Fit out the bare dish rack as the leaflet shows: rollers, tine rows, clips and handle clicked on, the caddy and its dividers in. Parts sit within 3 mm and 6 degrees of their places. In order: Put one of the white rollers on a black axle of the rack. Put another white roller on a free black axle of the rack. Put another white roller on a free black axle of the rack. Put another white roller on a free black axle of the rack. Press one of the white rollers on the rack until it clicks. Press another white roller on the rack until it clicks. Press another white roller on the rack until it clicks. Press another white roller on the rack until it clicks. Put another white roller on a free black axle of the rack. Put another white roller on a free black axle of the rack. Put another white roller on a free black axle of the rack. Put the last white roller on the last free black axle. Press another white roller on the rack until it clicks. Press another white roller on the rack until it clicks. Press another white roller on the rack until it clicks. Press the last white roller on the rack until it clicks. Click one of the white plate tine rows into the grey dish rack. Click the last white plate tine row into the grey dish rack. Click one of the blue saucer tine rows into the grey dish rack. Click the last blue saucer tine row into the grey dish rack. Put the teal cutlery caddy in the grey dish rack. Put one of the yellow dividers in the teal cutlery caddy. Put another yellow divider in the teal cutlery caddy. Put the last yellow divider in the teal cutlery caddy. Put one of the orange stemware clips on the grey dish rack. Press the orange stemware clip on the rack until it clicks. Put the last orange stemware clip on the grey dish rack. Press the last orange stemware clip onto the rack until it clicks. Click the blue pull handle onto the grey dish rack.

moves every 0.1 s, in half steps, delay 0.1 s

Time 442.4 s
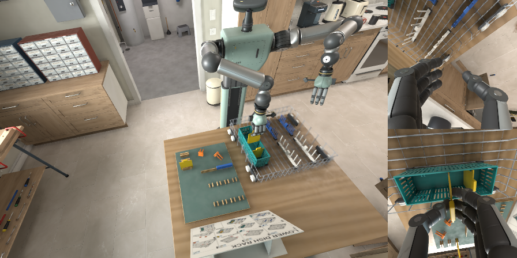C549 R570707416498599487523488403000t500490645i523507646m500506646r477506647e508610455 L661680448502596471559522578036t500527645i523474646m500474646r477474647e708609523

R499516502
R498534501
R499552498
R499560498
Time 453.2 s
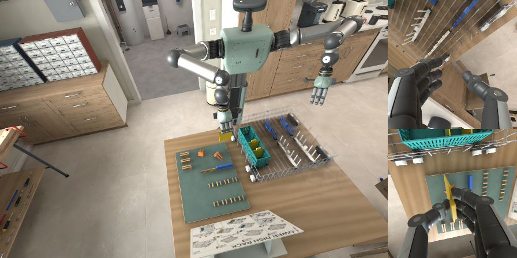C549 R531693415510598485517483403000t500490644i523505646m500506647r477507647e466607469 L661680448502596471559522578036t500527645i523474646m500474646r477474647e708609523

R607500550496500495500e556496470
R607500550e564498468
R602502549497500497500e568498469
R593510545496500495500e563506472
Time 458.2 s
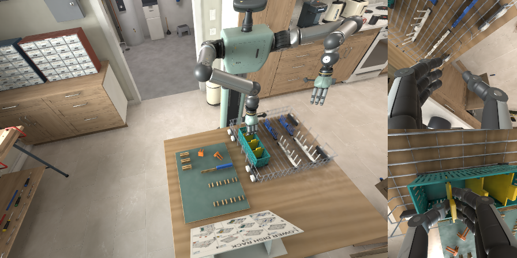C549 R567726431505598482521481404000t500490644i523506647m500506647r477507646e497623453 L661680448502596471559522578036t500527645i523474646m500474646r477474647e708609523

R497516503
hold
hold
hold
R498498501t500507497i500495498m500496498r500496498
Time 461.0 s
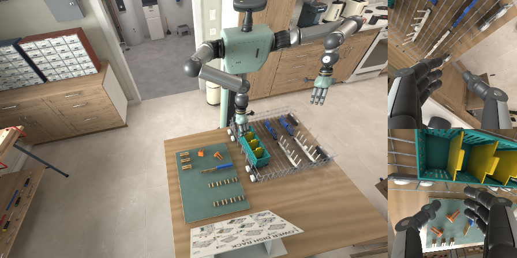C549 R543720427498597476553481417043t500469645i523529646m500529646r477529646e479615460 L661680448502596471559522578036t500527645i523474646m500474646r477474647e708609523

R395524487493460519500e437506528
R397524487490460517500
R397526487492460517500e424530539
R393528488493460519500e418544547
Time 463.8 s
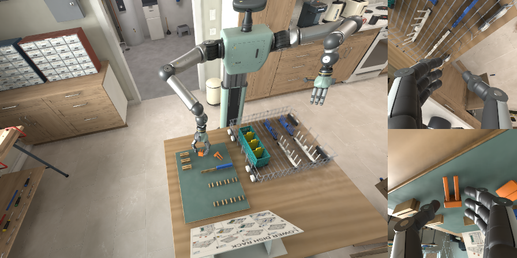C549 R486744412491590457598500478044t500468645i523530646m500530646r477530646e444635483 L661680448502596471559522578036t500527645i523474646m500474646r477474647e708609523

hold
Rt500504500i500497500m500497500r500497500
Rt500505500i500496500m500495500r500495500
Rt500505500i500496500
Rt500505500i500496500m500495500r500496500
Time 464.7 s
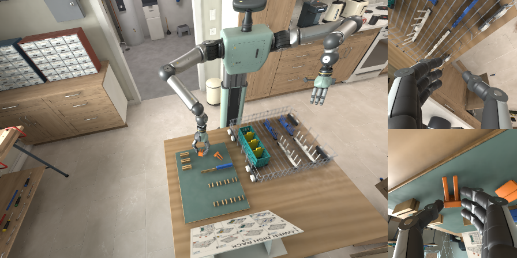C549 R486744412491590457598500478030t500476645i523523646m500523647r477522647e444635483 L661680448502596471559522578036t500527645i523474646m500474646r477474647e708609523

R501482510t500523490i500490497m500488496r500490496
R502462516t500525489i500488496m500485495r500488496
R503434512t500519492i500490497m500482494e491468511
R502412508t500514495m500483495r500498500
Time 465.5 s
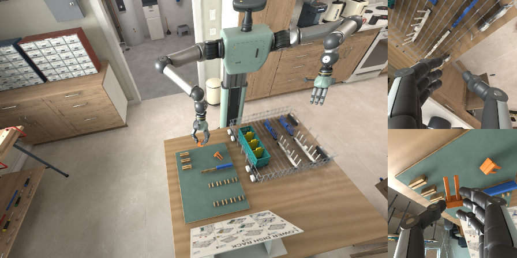C549 R486715415491590457598499478027t500481644i523520646m500525647r477514644e439624490 L661680448502596471559522578036t500527645i523474646m500474646r477474647e708609523

R500456500t500503499i500498499m500492498r500504501
R501486502t500502499i500499499r500504501
Rt500503500m500490498
Rt500506498i500498499m500489497r500501500
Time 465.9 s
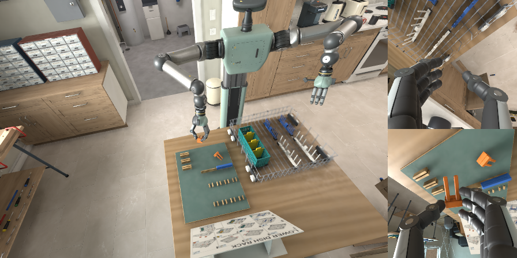C549 R486709415491590457598500478028t500479644i523520646m500524647r477518645e438623491 L661680448502596471559522578036t500527645i523474646m500474646r477474647e708609523

Rt500509498i500496500m500489497r500498500 B500501501
Rt500510497i500497500 B499506510
B498514526
R507496504501500502500t500508498m500492498 B496524542
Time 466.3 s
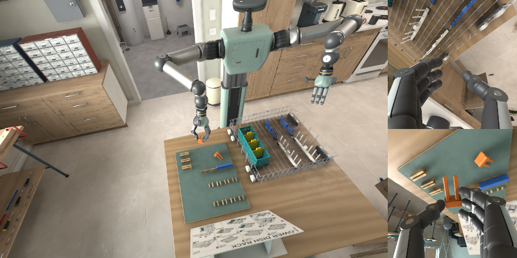C549 R490710413492590457598499480027t500479645i523519646m500524647r477517645e440623490 L664680450503596471557522579036t500527645i523474646m500474646r477474647e710609524

Rt500506498i500499499r500501500 B494531555
Rt500504499m500493498r500502500 B493536563
Rt500503499i500501500m500494498r500503500 B493536565
B494533560
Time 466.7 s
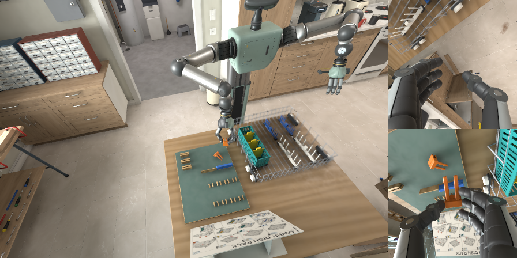C549 R537709406499590456600500500028t500478645i523520646m500524647r477518645e474622470 L701680476508596472541522589036t500527645i523474646m500474646r477474647e730610559

Ri500499500m500492497 B495527549
Rt500506498i500498499m500491497r500499500 B496519535
Rt500509498i500496500m500490498r500497500 B498508516
Rt500510497i500496499m500490497 B501505511
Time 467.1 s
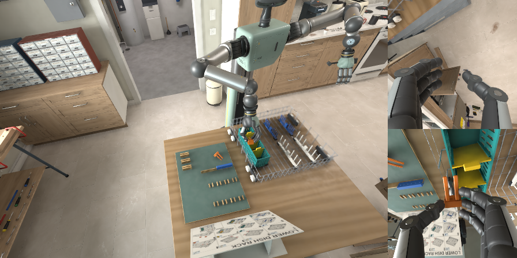C549 R562709406504590456599501510027t500478645i523520646m500523646r477518645e492623463 L717680494511596473531523592036t500527645i523474646m500474646r477474647e738609579

B505511521
Rt500507498i500498499m500492498 B509520538
Rt500505499i500499500m500493498r500502500 B512527552
Rt500503499i500500501 B514532562
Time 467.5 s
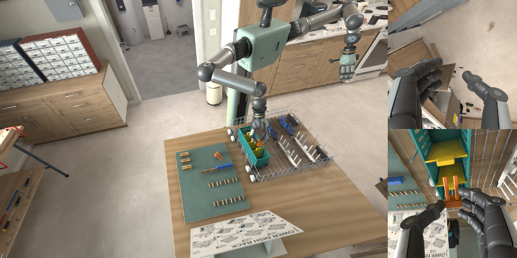C549 R585710402509590457598499520027t500479645i523519646m500524647r477516645e512622452 L730679505514596475522522595036t500527645i523474646m500474646r477474647e744609593

Rm500494499r500503501 B514534565
Rt500502499 B513531560
Rm500495499 B511526551
Ri500500499r500501500 B507518537
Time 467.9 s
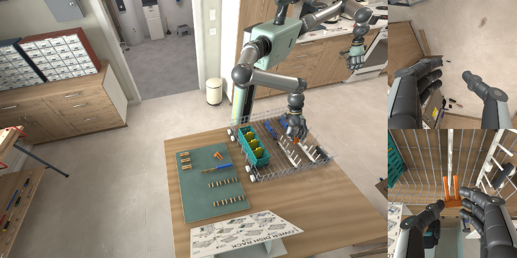C549 R633709406516590459593501538028t500477645i523520647m500524647r477519646e549622440 L757681533518596477504522597036t500527645i523474646m500474646r477474647e752609621

B504509520
Rm500494499
Rt500505499i500499500m500493498r500499500
Rt500507499i500498500m500492498r500498500
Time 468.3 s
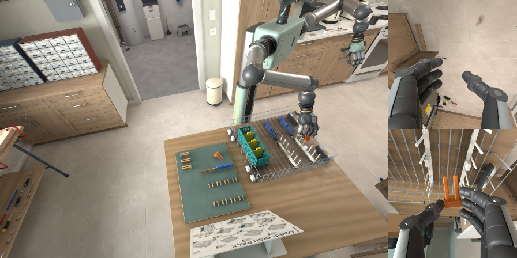C549 R639709406518590460591500541028t500477645i523520646m500523647r477519646e556623439 L759680538519596478501522598036t500527645i523474646m500474646r477474647e753609626

Rt500508498
Rt500507498m500492498
Rt500505499m500493499
Rt500503499i500499500m500494499r500501500
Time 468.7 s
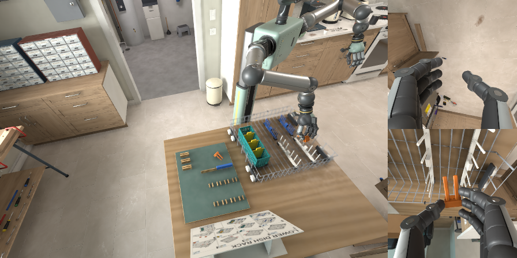C549 R640709406518590460591500541028t500478645i523520646m500524647r477518646e556622439 L759680538519596478501522598036t500527645i523474646m500474646r477474647e753609626

Ri500501500m500495498
Rt500502499m500495498r500502500
hold
R496498490505502498500m500496499
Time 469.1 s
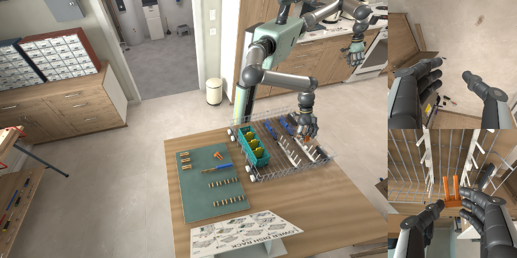C549 R639709406518590460591500541028t500477645i523520646m500523647r477519646e556622439 L759680538519596478501522598036t500527645i523474646m500474646r477474647e753609626

R490498472514504497500t500503499m500494499
R483500450525504497500t500506499i500498500m500493499r500499500
R477500433531506497500t500507498m500493498
R474500423536508497500
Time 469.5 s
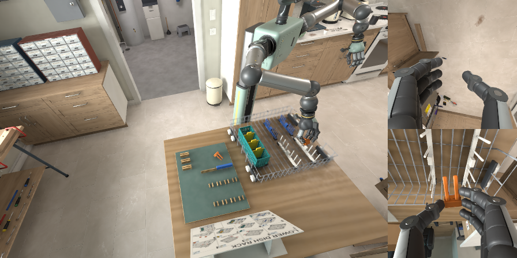C549 R636710397518595475593492537028t500478645i523520646m500523647r477519646e555623439 L759680538519596478501522598036t500527645i523474646m500474646r477474647e753609626

R474498419539510494500t500505499
R476496424536508495500t500504499i500499500m500494499
R480496432532508495500t500503499i500500499m500495499r500501500e585490482
R482498441527508496500t500502499i500501500e601492484
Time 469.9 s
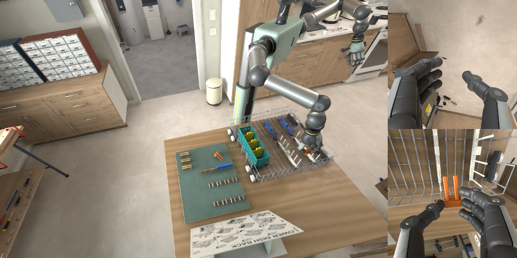C549 R631710381521598501594480527028t500478645i523520646m500524647r477519646e568622435 L759680538519596478501522598036t500527645i523474646m500474646r477474647e753609626

R486500449523508496500e614502489
R488506459519506497500
R493518474510504497500t500504499i500499500m500494498
R497536490t500506498i500498499m500493498r500499499
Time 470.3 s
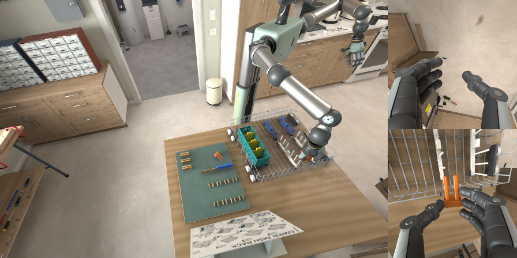C549 R629712372524596513594474520029t500477645i523521646m500524647r477520646e586624434 L759680538519596478501522598036t500527645i523474646m500474646r477474647e753609626

R496532500
Rr500498500
Rt500508498i500498500m500492498
Rt500509498m500491498r500498500
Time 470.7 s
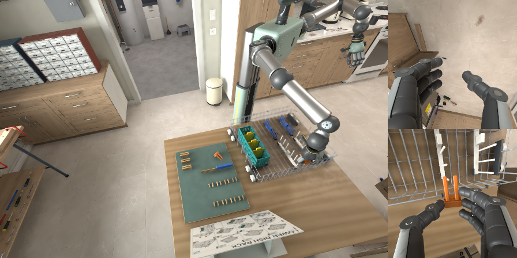C549 R629717371524596514594474520028t500478645i523520646m500523647r477518646e590628434 L759680538519596478501522598036t500527645i523474646m500474646r477474647e753609626

R500498504t500508498
Rt500506498m500493498r500500499
R500502506t500503499i500500499m500494498r500502500
R499512508t500502500
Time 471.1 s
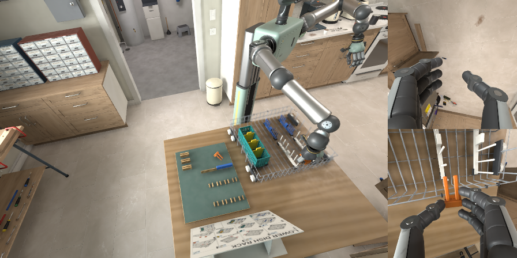C549 R630717371524596514594474520028t500478645i523520646m500524647r477517645e590628434 L759680538519596478501522598036t500527645i523474646m500474646r477474647e753609626

R498518510497500501500i500501500m500495499r500502501
R497516507t500504499i500499500m500493498
R496510505498500506500t500505498r500500501
R499504504497500512500
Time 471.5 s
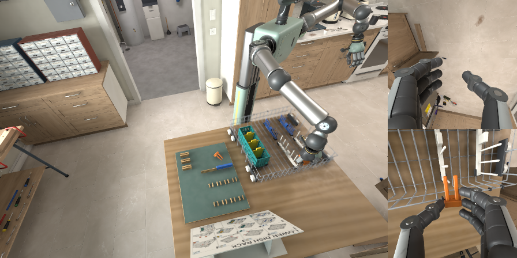C549 R629721372522597512595476520028t500478645i523520646m500523647r477519646e589630434 L759680538519596478501522598036t500527645i523474646m500474646r477474647e753609626

R503502503495500517500t500504499m500494499
R507500505494500519500
R506500507494500519500
R504502506495500517500t500503499
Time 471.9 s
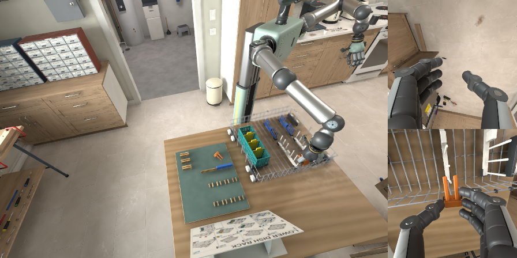C549 R630722372509599509597490521028t500477645i523520646m500523647r477519647e596629434 L759680538519596478501522598036t500527645i523474646m500474646r477474647e753609626

R503506503497500514500i500500501m500495499r500501500
R500512504t500502500m500496499
R500512504499500504500i500501500
Rr500501500
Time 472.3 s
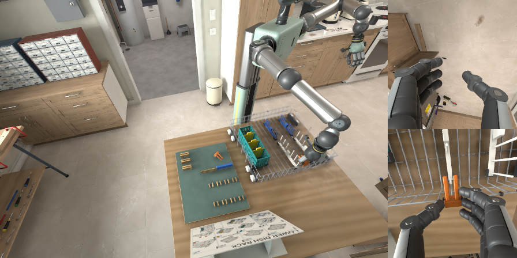C549 R631724372502600508598497521029t500477646i523520647m500523647r477520647e601631435 L759680538519596478501522598036t500527645i523474646m500474646r477474647e753609626

hold
Rt500502499
hold
hold
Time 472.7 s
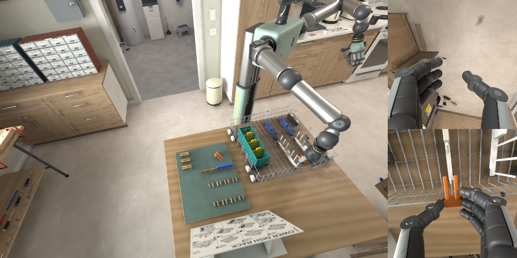C549 R631724372502600507598497521029t500477645i523521646m500523647r477520647e601631435 L759680538519596478501522598036t500527645i523474646m500474646r477474647e753609626

Rt500503499
R498498506t500504499i500499500m500495499r500499500
R497498507t500505499m500494499
hold
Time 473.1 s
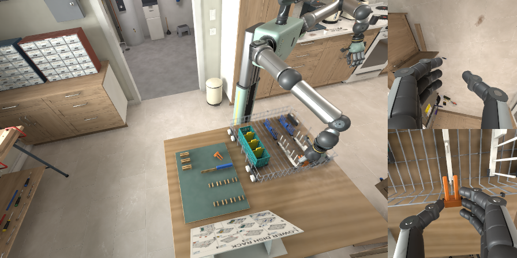C549 R631724373502600507598497521028t500477645i523520646m500523647r477520647e601631435 L759680538519596478501522598036t500527645i523474646m500474646r477474647e753609626

Rm500495499
Rt500503499
Rt500502499m500496499
Rt500501500m500498500
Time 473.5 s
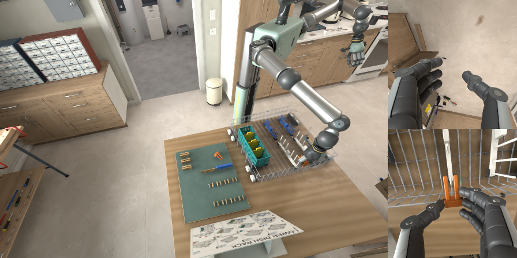C549 R631724373502600507598497521028t500478645i523520646m500524647r477519647e600630435 L759680538519596478501522598036t500527645i523474646m500474646r477474647e753609626

R496496505t500501500m500501500
Rt500499500i500501500r500501500
R499498504i500502500m500501500r500502500
Rt500498500m500501500
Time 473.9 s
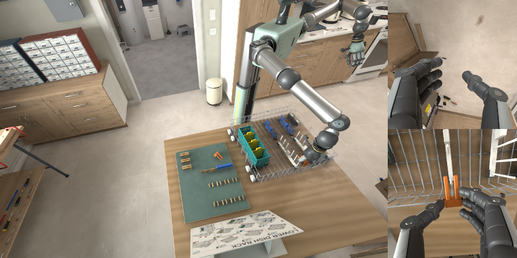C549 R631724373502600507598497521031t500476645i523521646m500525648r477520647e600630435 L759680538519596478501522598036t500527645i523474646m500474646r477474647e753609626

R499500504t500497500i500503500m500502500r500503500
Rt500494500i500506500m500505499r500507500
Rm500503499
hold
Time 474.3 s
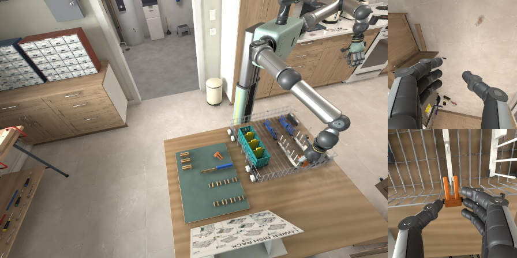C549 R631724373502600507598497521039t500472646i523526646m500529647r477526647e600630435 L759680538519596478501522598036t500527645i523474646m500474646r477474647e753609626

R497496503
R497480503m500499500r500501500
R494462504
R480466501494500500500
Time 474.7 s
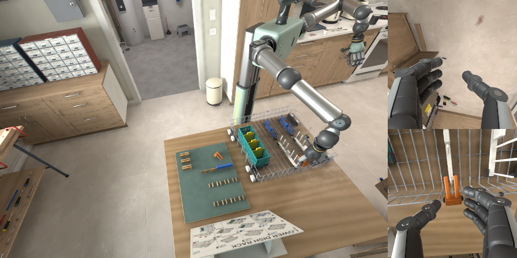C549 R630720373502600507598497521040t500470645i523527646m500528647r477528647e599628435 L759680538519596478501522598036t500527645i523474646m500474646r477474647e753609626

R462486498488498502500
R464504499488496502500
R478516500493498502500
R491522501
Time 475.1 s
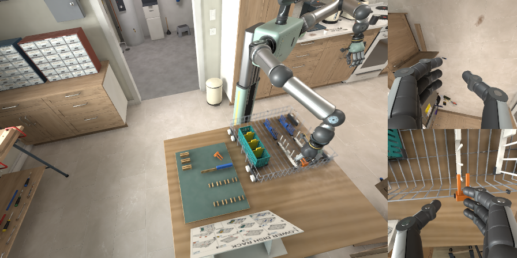C549 R624720372501600500597500523040t500470645i523527646m500528647r477528647e588625434 L759680538519596478501522598036t500527645i523474646m500474646r477474647e753609626

R497524501
R499522502
R497526501i500501500
R494526500m500504502
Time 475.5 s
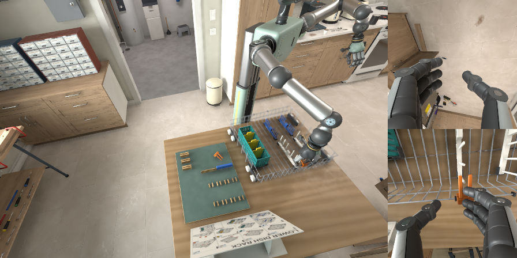C549 R625723372501600500597499523036t500470645i523527646m500524644r477528647e588627434 L759680539519596478501522597036t500527645i523474646m500474646r477474647e753609626

R492524499
Rm500507504
Rm500508505
Rm500509506
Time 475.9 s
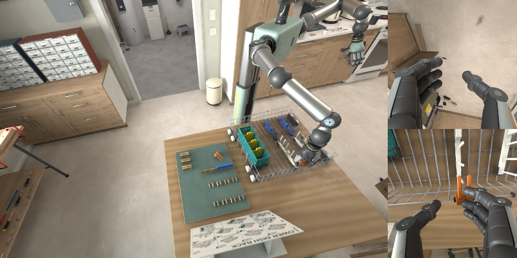C549 R625723372502600500597498523036t500470645i523528646m500524643r477528647e589628434 L759680539519596478501522597036t500527645i523474646m500474646r477474647e753609626

hold
R491520501m500510506
R491504501m500511506
R491484501m500512506
R496470500m500512505
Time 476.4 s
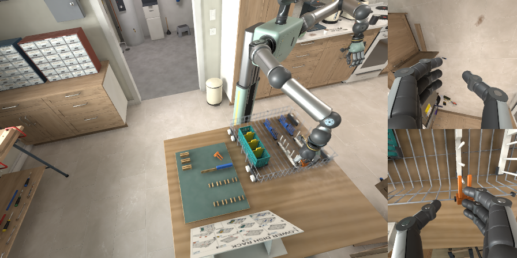C549 R624722372502600500597498523037t500470645i523528646m500525646r477528647e588627434 L759680538519596478501522597036t500527645i523474646m500474646r477474647e753609626

R499458504m500506501
R498452506m500496498
R497456507m500493496
R499470504m500494497
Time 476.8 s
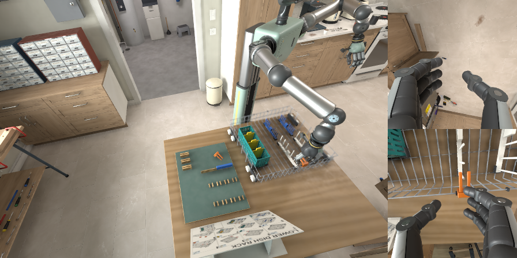C549 R624714371500600500597500523045t500470645i523528646m500533649r477528647e587622434 L759680538519596478501522598036t500527645i523474646m500474646r477474647e753609626

hold
hold
R499500502
hold
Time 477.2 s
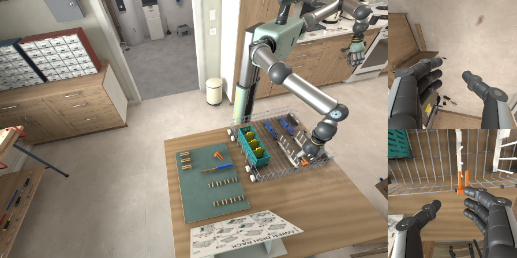C549 R624712371500600500597500523041t500470645i523528646m500528647r477528647e587621434 L759680538519596478501522598036t500527645i523474646m500474646r477474647e753609626

hold
R500486528497500497500e462482502 L492514482500496506500t500503500i500497500m500497500r500497500
R504472555493502495500 L485530455499490513500t500505500i500496500m500496500r500496500
R507456580492502493500 L476544435502486518500t500504500
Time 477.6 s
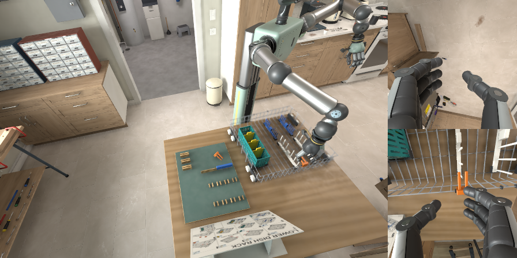C549 R624710375501600498597499522040t500470645i523528646m500528647r477528647e578617435 L758682535516596479498522598038t500528645i523473646m500473646r477473647e754608621

R507448595491502490500 L471552420503484520500
R510444601489502489500 L470558413502482522500
R511444603491502490500 L470560413499482523500
R513442604491502490500e442488522 L473558416499482523500e506516408
